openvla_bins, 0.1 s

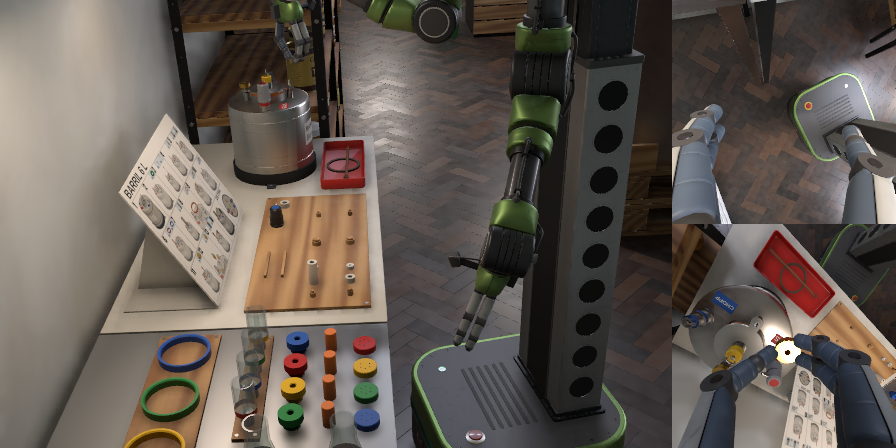R -108 -422 1970, 11 90 42, 69 24 -69, 17, tips 0 -15 145, 12 18 146, -12 19 146. L 259 170 1471, -20 74 65, 35 -56 75, 126, tips 0 75 145, 12 -74 147, -12 -74 147. Base. Camera 868, -6 -88 -47

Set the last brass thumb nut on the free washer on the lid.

126 135 137 128 128 128 4 128 128 128 128 128 128 128 128 128 128 128 128 128 128 128 255 128 128 128 128 128 128 128 128 128 128 128 128
